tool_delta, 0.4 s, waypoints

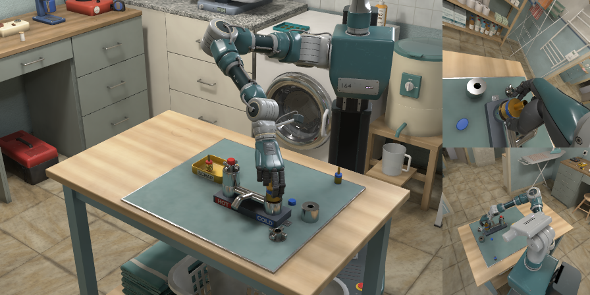R 137 889 1434, 0 100 1, 15 0 -99, 48, tips 15 15 124, 24 78 125, 6 78 125, -10 40 66, -22 39 60. Base. Camera 1001, -1 47 88, 100 1 0

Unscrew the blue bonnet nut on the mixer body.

R498500502501500576501t499500500i500500500m500500500r500500499l500500500 B500500499
